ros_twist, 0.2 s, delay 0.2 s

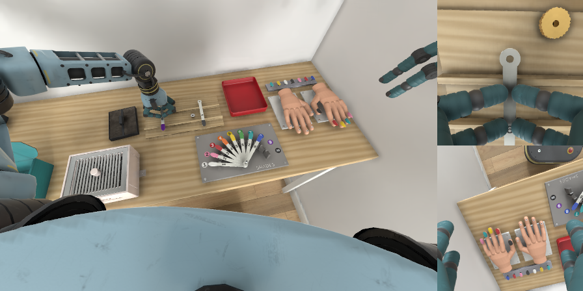R 385 -351 1164, 0 0 -100, 0 100 0, 112, tips 19 -66 131, 19 66 131, -19 66 131, -19 -66 131. L 499 275 848, 0 0 -100, 31 -95 0, 2, tips 19 9 109, 19 -10 109, -19 -9 109, -19 9 109. Base. Head 6 63. Camera 117 7 1377, 45 5 -89, 11 -99 0

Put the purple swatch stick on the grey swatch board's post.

right_twist: {linear: {x: 0.000, y: 0.000, z: 0.000}, angular: {x: 0.00, y: 0.00, z: 0.00}}
right_gripper: {position: 0.112}
right_thumb: {thumb_x: 0.000, thumb_y: 0.000, thumb_z: 0.000}
right_index: {index_x: 0.000, index_y: 0.000, index_z: 0.000}
right_middle: {middle_x: 0.000, middle_y: 0.000, middle_z: 0.000}
right_ring: {ring_x: 0.000, ring_y: 0.000, ring_z: 0.000}
left_twist: {linear: {x: -0.085, y: -0.213, z: 0.053}, angular: {x: 0.00, y: -0.02, z: 1.17}}
left_gripper: {position: 0.000}
left_thumb: {thumb_x: 0.000, thumb_y: 0.000, thumb_z: 0.000}
left_index: {index_x: 0.000, index_y: 0.000, index_z: 0.000}
left_middle: {middle_x: 0.000, middle_y: 0.000, middle_z: 0.000}
left_ring: {ring_x: 0.000, ring_y: 0.000, ring_z: 0.000}
cmd_vel: {linear: {x: 0.000, y: 0.000}, angular: {z: 0.00}}
head: {pan: 0.00, tilt: 0.00}
